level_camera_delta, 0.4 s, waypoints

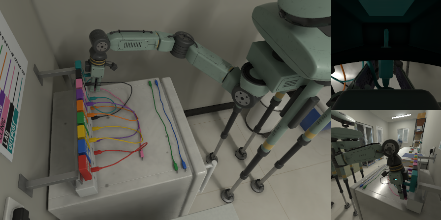R -292 773 739, -25 96 -7, -25 0 97, 11. Base. Camera 821, 4 78 62, 100 -5 0

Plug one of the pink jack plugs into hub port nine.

R498500500500500500489 B500500500
